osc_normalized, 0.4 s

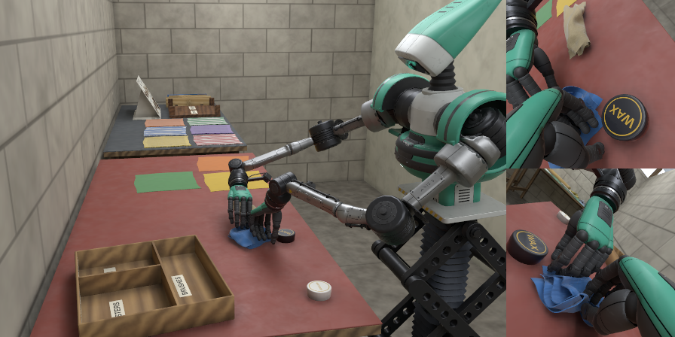R 531 -210 32, 7 44 -89, 0 90 45, 4, tips 15 41 123, 21 59 125, 4 60 125, -12 59 121, -28 60 110. L 464 -140 16, -1 5 -100, -30 95 5, 20, tips 15 -29 125, 21 -65 125, 4 -64 125, -12 -65 122, -28 -67 109. Base. Camera 741 1238 641, -15 -95 -28, -99 16 0

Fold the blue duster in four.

[0.003, -0.035, 0.015, -0.174, 0.012, 0.014, 0.48, 0.001, -0.041, 0.000, 0.001, 0.036, -0.002, 0.003, 0.033, -0.001, 0.000, 0.030, 0.000, 0.000, 0.056, 0.000, -0.001, -0.002, 0.001, 0.000, 0.000, 0.000, 0.54, 0.000, 0.000, 0.000, 0.000, 0.000, 0.000, 0.000, 0.000, 0.000, 0.000, 0.000, 0.000, 0.000, 0.000, 0.000, 0.000, 0.000, 0.000]
